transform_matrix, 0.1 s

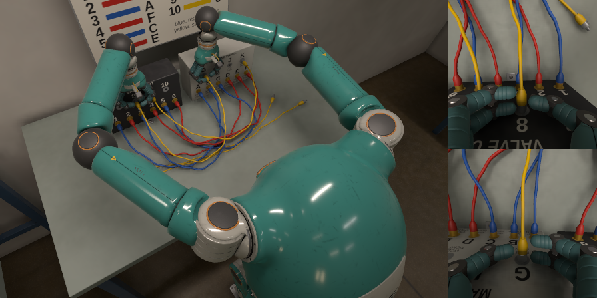R 616 -49 117, 3 1 -100, -8 100 0, 20, tips 0 -19 130, 12 18 130, -12 18 130. L 620 216 116, 4 0 -100, 9 100 1, 15, tips 0 17 129, 12 -15 130, -12 -15 130. Base. Camera -86 341 850, 46 -32 -83, -53 -85 3
right matrix: -0.997 -0.075 0.033 0.616 -0.075 0.997 0.007 -0.049 -0.033 0.004 -0.999 0.117; gripper: 0.020; thumb: 0.000 -0.019 0.130; index: 0.012 0.018 0.130; middle: -0.012 0.018 0.130
left matrix: -0.995 0.087 0.039 0.620 0.088 0.996 0.004 0.216 -0.039 0.007 -0.999 0.116; gripper: 0.015; thumb: 0.000 0.017 0.129; index: 0.012 -0.015 0.130; middle: -0.012 -0.015 0.130
base: 0.000 0.000 0.000

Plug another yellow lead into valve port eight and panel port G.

right matrix: -0.998 -0.049 0.033 0.591 -0.049 0.999 0.006 -0.050 -0.033 0.004 -0.999 0.139; gripper: 0.021; thumb: 0.000 -0.020 0.130; index: 0.012 0.019 0.130
left matrix: -0.997 0.066 0.040 0.598 0.066 0.998 0.005 0.216 -0.039 0.007 -0.999 0.139; gripper: 0.021; thumb: 0.000 0.019 0.129; index: 0.012 -0.019 0.130; middle: -0.012 -0.018 0.130
